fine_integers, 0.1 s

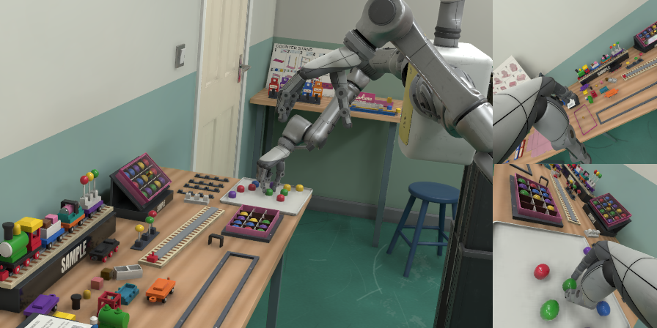R 498 -441 28, 0 0 -100, 78 63 1, 10, tips 16 32 134, 16 69 136, 7 47 80, -11 44 71. L 349 540 506, 0 0 -100, -100 0 0, 104, tips 9 10 133, 25 -112 135, 6 -113 135, -11 -113 131. Base. Camera 324 1904 802, 11 -95 -28, -99 -13 8
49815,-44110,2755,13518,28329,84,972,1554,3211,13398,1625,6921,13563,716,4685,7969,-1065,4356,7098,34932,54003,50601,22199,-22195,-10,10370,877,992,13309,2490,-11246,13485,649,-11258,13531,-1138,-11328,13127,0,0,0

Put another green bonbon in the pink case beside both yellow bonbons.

49777,-44138,2881,13518,28330,82,0,1652,3939,13266,1748,6255,13411,716,4685,7569,-1065,4355,6812,34928,54001,50606,22204,-22201,-2,10370,877,992,13309,2490,-11246,13485,649,-11258,13531,-1138,-11328,13127,-2,12,2
